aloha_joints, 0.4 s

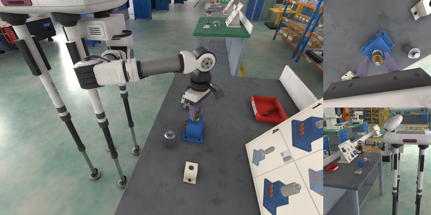R joints 86 99 -83 105 -80 95 -131, 650 -259 103, 0 -1 -100, -47 -88 0, 42. Torso joints 600. Base. Camera 636 -769 520, -19 77 -61, 97 22 -3
[1.496, 1.730, -1.443, 1.838, -1.389, 1.651, -2.292, 0.38, 0.600, 0.000, 0.000, 0.000]

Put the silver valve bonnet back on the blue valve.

[1.507, 1.792, -1.347, 1.788, -1.309, 1.735, -2.426, 0.53, 0.600, 0.000, 0.000, 0.000]
